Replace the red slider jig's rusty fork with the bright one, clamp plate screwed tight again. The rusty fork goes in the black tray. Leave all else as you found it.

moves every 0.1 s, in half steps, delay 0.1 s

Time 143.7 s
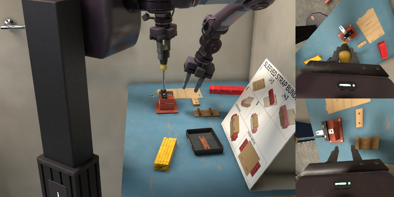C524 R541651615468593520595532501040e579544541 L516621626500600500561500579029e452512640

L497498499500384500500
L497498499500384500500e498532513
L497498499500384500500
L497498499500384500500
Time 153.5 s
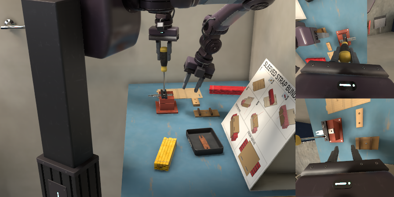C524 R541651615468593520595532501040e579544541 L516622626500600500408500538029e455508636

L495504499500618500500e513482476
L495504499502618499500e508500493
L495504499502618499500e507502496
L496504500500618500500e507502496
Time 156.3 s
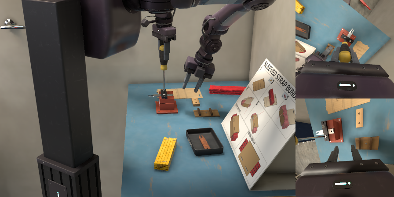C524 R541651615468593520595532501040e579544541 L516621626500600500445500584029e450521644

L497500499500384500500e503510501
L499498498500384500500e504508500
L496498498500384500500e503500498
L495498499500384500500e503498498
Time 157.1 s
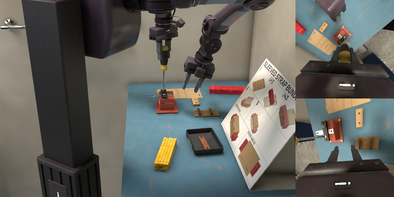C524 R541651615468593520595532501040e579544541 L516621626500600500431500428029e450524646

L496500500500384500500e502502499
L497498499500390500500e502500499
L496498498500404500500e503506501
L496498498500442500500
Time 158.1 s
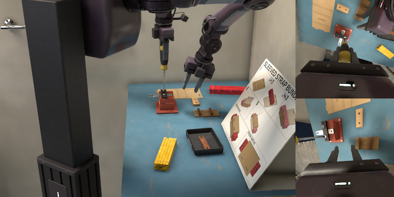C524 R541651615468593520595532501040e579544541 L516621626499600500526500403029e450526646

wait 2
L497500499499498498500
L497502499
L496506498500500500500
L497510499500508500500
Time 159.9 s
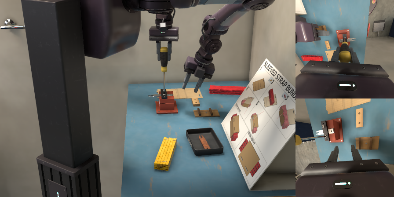C524 R541651615468593520595532501040e579544541 L516622626500600500404500529029e455509637

L496504498500618500500
L495504499500616500500e507494489
L496504500500616500500e503502498
L496504500500616500500e503504501
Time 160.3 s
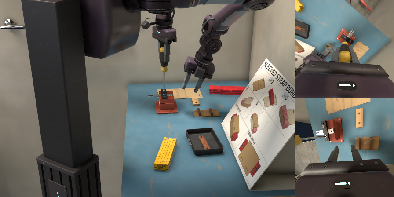C524 R541651615468593520595532501040e579544541 L516622626500600501463499593029e457504631

L496504500499616498500e502508503
L497504499500616500500e503504501
L496504498500618500500e506504499
L496504498500618500500e502508503
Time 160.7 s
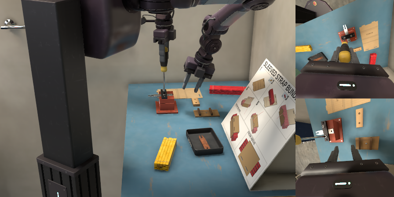C524 R541651615468593520595532501040e579544541 L516622626500600500549500587029e457504631

L497504499499612498500e496520516
L497504499499600498500e495522519
L497504499499562498500
hold
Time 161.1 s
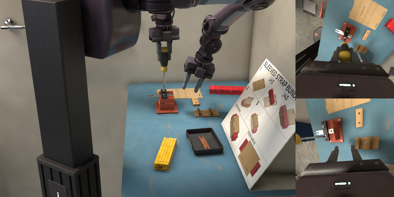C524 R541651615468593520595532501040e579544541 L516622626500600500597500523029e456505633

L496504498
hold
hold
L497502499500488500500
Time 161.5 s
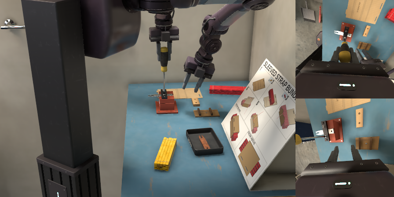C524 R541651615468593520595532501040e579544541 L516622626500600500599500514029e456505633

L497498499500476500500
L497486499499480498500
L496476500499486498500
L494480501500470500500
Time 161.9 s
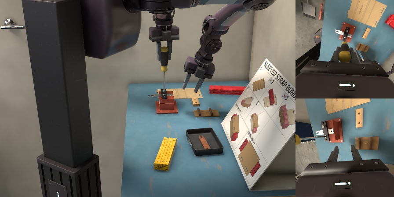C524 R541651615468593520595532501040e579544541 L516622626500600500597500525029e455506634

L496492505500442500500
L499498510500414500500
L498500515500396500500
L498498515502390499500
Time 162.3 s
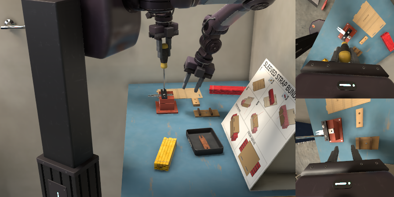C524 R541651615468593520595532501040e579544541 L516619627500600500578500563029e453508637

L497498514502388499500
L497498514500386500500
L495498515500388500500
L497498514500388500500
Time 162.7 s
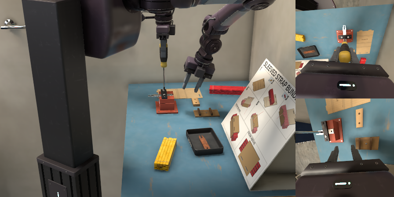C524 R541651615468593520595532501040e579544541 L516619631500600500502500600029e450515643

L497498514500388500500
L497500514500388500500e493526511
L497500514500386500500e498526508
L496498509500386500500e498510504
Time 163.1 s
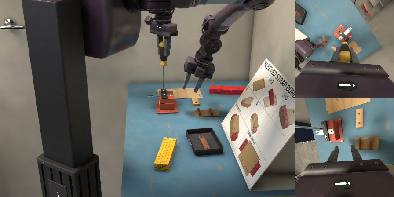C524 R541651615468593520595532501040e579544541 L516619634500600500425500566029e448522646

L496498505502388499500e502502499
L496498500500388500500e502500499
L496498498500390500500
L496500500500406500500e506506499
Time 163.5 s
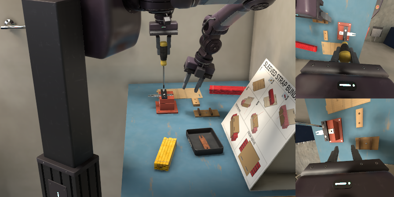C524 R541651615468593520595532501040e579544541 L516619636500600500401500485029e447524647

L496504500500428500500e505500497
L497502499500460500500
hold
hold
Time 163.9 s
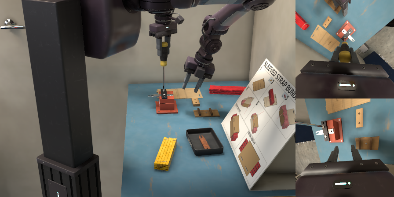C524 R541651615468593520595532501040e579544541 L516620636499600500423500436029e447525647

hold
L496500498
L496504498
L496508498
L496510498500504500500
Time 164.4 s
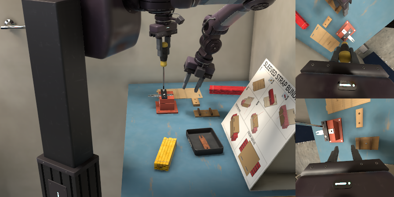C524 R541651615468593520595532501040e579544540 L516621636499600500424500435029e447525647

L496506498500530500500
L496506498500562500500
L497506499500590500500e510478489
L497506499498608501500
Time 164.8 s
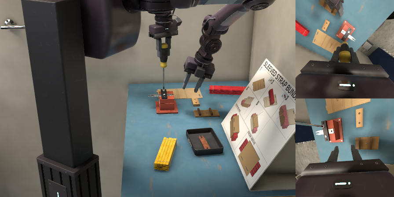C524 R541651615468593520595532501040e579544541 L516621635500600501411500455029e448524646

L497504499500616500500
L496504498500618500500e511472484
L496504498500618500500
L496504498500618500500
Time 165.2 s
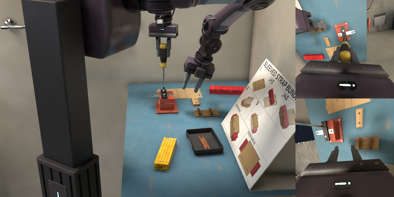C524 R541651615468593520595532501040e579544541 L516621636499600500408499538029e450517643

L496504498500618500500e514470477
L497504499500618500500
L496504498500618500500
L496504498499618498500e511484484
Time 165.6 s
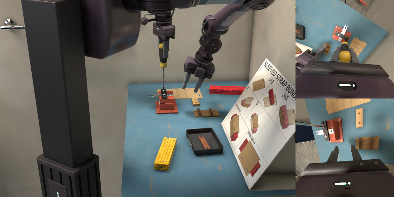C524 R541651615468593520595532501040e579544541 L516621636500600500473500596029e452510638

L496504498499618498500e507500496
L496504498500618500500e506504499
L497504499500618500500e504504500
L497504499499614498500e502510503
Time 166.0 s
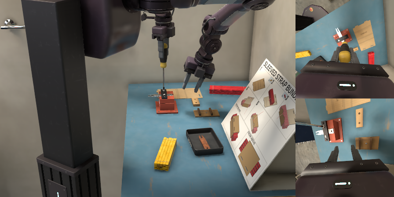C524 R541651615468593520595532501040e579544541 L516621635500600501558500581029e453507636

L497504499499598498500e499516510
L496504498499576498500e497520514
L497504499499544498500
Le501514506
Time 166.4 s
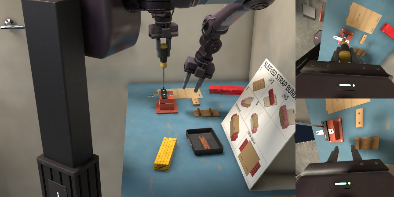C524 R541651615468593520595532501040e579544541 L516622635500600501598500521029e453508637

hold
hold
L498496497500494500500
L498488497499482498500
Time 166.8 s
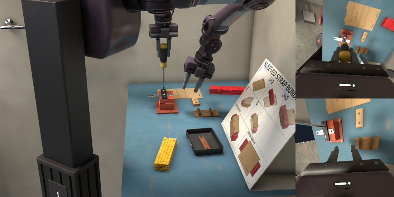C524 R541651615468593520595532501040e579544541 L516622636500600500599500515029e452509638

L497488499499454498500
L496494500500426500500
L495496499500404500500
L497498499500390500500
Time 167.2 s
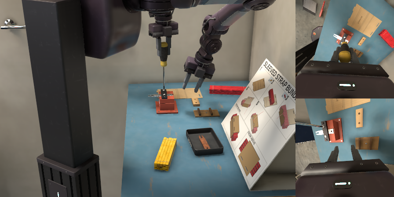C524 R541651615468593520595532501040e579544541 L516620636500600500588500547029e451511640

L497500499500386500500
L497500499500384500500
L497498499502384499500
L496498498500384500500
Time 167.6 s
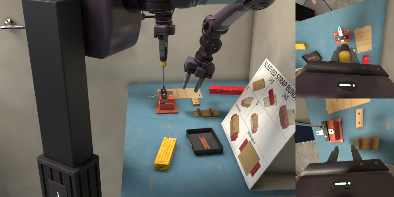C524 R541651615468593520595532501040e579544541 L516620636500600500520500598029e449519645

L496498498500384500500e496526509
L497498499500384500500
L497498499500384500500e503510501
L496498500500384500500e505498497
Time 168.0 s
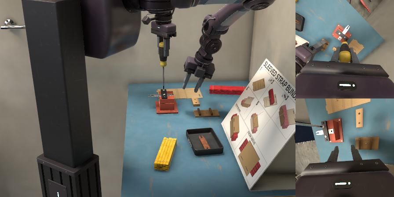C524 R541651615468593520595532501040e579544541 L516620635500600500436500577029e447525647

L496498498500384500500e503500498
L496500498500384500500e503500498
L496498500500384500500e506506499
L496496500500384500500e504504500
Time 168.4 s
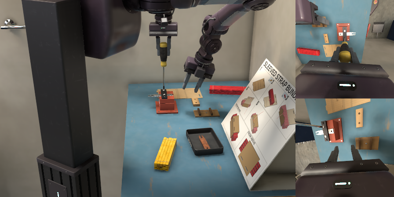C524 R541651615468593520595532501040e579544540 L516620635500600500400500498029e447524647

L495500499500384500500e503500498
L496500498500384500500e503502498
L496498498500384500500e503500498
L497496499500386500500e504506500
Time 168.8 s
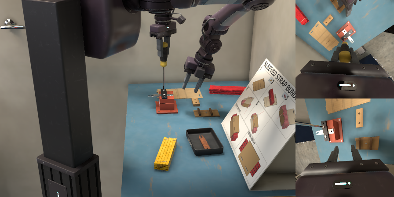C524 R541651615468593520595532501040e579544541 L516620635500600500439500421029e447525647

L496498498500390500500e503498498
L496500498500402500500
L497498499500442500500
L496498500500480500500
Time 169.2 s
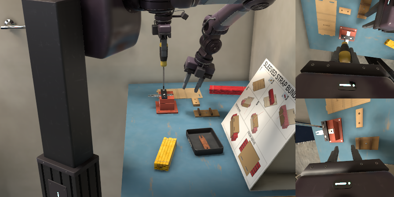C524 R541651615468593520595532501040e579544541 L516620635500600500517500401029e447525647

hold
hold
L497500499
L497502499
L497508499
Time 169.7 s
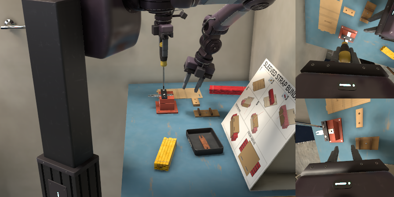C524 R541651615468593520595532501040e579544541 L516620635499600500526500403029e447526647

L497510499499506498500
L497506499499542498500e506488494
L496504498500584500500
L496504498500606500500
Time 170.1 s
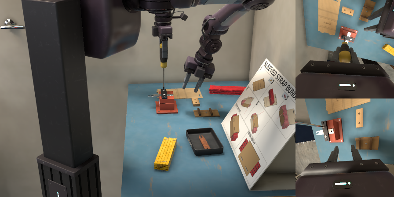C524 R541651615468593520595532501040e579544541 L516622636500600500512500401029e448525647

L496504498500614500500e511472487
L496504498500618500500
L496504498500618500500
L496504498500618500500e514470480
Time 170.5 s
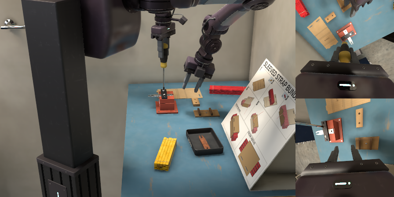C524 R541651615468593520595532501040e579544541 L516622636500600500434500425029e449518644

L497504499500618500500
L496504498500618500500
L496504498500616500500e516472476
L496504498500618500500
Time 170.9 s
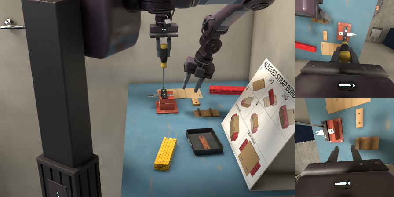C524 R541651615468593520595532501040e579544541 L516622636499600500400499505029e452511640

L496504498500618500500e508492490
L496504498500618500500e503506501
L496504500499618498500e503506501
L496504500499618498500e501506502
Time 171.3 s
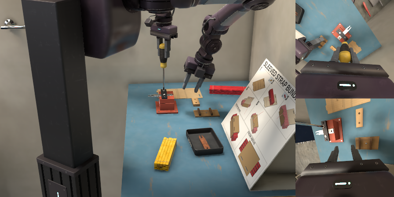C524 R541651615468593520595532501040e579544541 L516622636499600501442499582029e453508637

L496504498500618500500e504506500
L497504499500616500500e506504499
L497504499500616500500e504504500
L497504499500618500500e503506501
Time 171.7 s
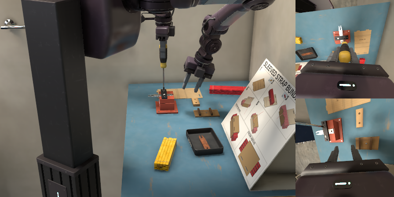C524 R541651615468593520595532501040e579544541 L516622636500600500528500596029e453507636

L497504499499618498500e503502498
L497504499499612498500e500512507
L496504498499598498500e495526519
L497504499499560498500
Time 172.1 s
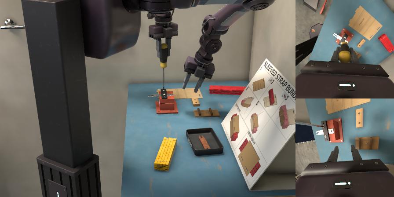C524 R541651615468593520595532501040e579544541 L516622636500600500592500540029e453507636

L497504499e500514507
Le501512506
hold
hold
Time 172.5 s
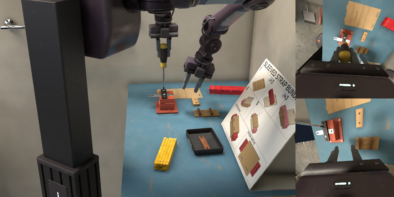C524 R541651615468593520595532501040e579544541 L516622636500600500599500515029e452509638

L496496498500494500500
L496488498500482500500
L497488499499454498500
L497494499499426498500
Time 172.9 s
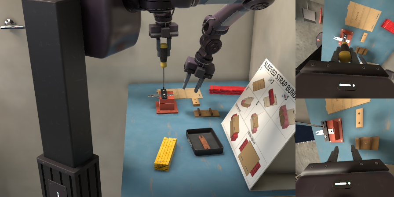C524 R541651615468593520595532501040e579544541 L516621636500600500598500521029e452509639

L496498498500404500500
L497498499500390500500
L497498499500384500500
L497498499500384500500
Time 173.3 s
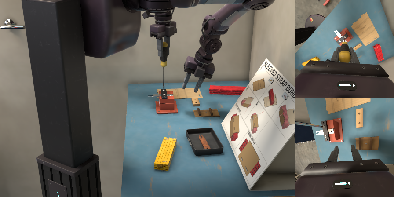C524 R541651615468593520595532501040e579544541 L516620636500600500561500579029e449515643

L497498499500384500500
L495498499500384500500
L495498499500384500500e500528507
L496498498500384500500e502520503
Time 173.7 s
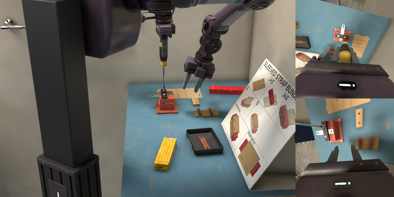C524 R541651615468593520595532501040e579544541 L516620636500600500476500597029e447523647

L497498499500384500500e504510500
L497500499500384500500e505500497
L496498498500384500500e508506498
L496498498500386500500e505498497
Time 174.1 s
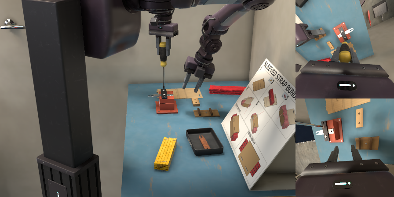C524 R541651615468593520595532501040e579544541 L516620636500600500409500541029e447525647

L495500499500384500500e502500499
L495498499500384500500e502502499
L497498499500384500500e502500499
L497498499500384500500e506506499
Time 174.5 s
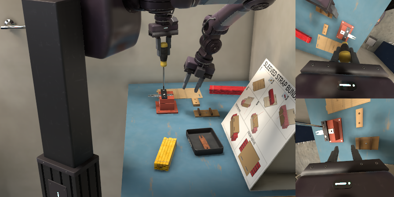C524 R541651615468593520595532501040e579544541 L516620636500600500411500455029e447525647

L496498498500384500500e506504499
L496498498500384500500e500502500
L497498499500390500500e503500498
L497498499500402500500e500502500
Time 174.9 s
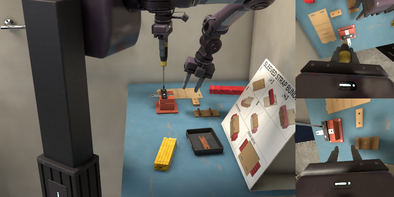C524 R541651615468593520595532501040e579544541 L516620635500600500479500402029e447525647

L497498499499442498500
L496500498499480498500
L496498498500496500500
hold
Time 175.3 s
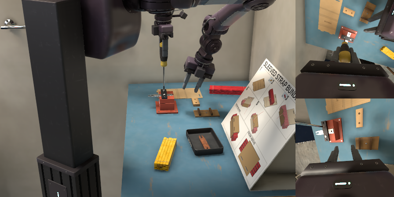C524 R541651615468593520595532501040e579544540 L516620635500600500526500403029e447526647

L497498499
L496500500
L494502501
L494506501
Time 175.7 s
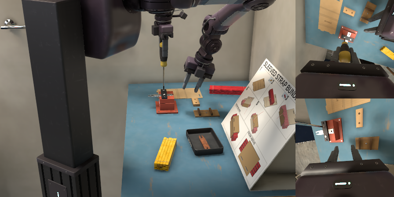C524 R541651615468593520595532501040e579544540 L516621636500600500526500403029e447526647

L496510500500508500500
L497506499500544500500
L495502499500582500500e513482490
L495502499500604500500
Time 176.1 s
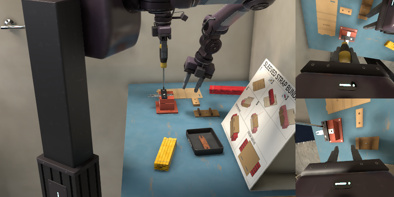C524 R541651615468593520595532501040e579544540 L516622636500600500503500400029e447526647

L495502499500614500500e514470485
L495502499501616502500
L496502498501616502500
L495502499501616502500e518474480
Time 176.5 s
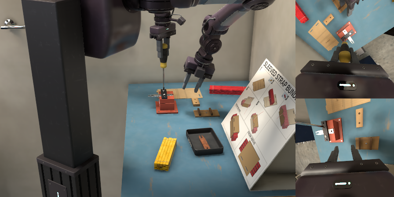C524 R541651615468593520595532501040e579544541 L516622636500600500425500433029e449519645

L495502499501618502500
L495502499500616500500e518468475
L495502499500616500500
L495502499503616501500
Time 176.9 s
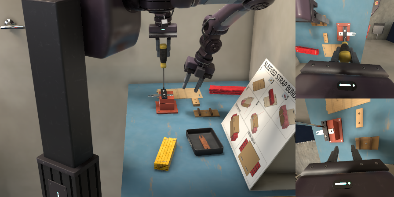C524 R541651615468593520595532501040e579544541 L516622636500600499401500517029e451511640

L496502498503616501500e514490485
L496502500501616502500e509504495
L496502500501616502500e505510501
L496502500500616500500e506506499
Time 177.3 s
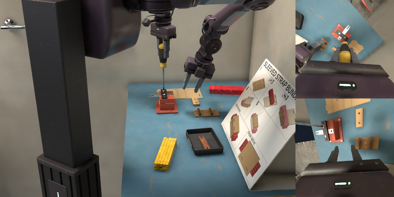C524 R541651615468593520595532501040e579544541 L516622636500600500452500588029e453508637

L496504500500616500500e509500495
L495504499500616500500e509502495
L496504498503616501500e505508501
L497504499501618502500e505508501
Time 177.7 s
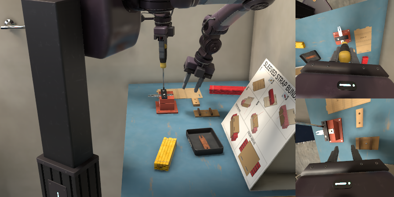C524 R541651615468593520595532501040e579544541 L516622636501600500539500592029e453507637

L496504500500616500500e506504499
L496504500500610500500e500514507
L496504500500598500500e501514506
L496504500500558500500
